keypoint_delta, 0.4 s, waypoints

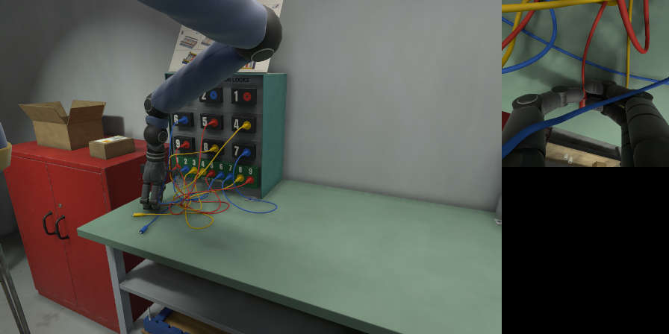R -340 459 944, -11 99 0, -3 0 -100, 0, tips 0 -14 159, 15 7 160, -15 11 160. Base. Camera 464, 0 31 95, 100 -1 0

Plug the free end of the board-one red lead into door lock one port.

R468487500501501496501501505t500506496i500496497m500495498 B500500500
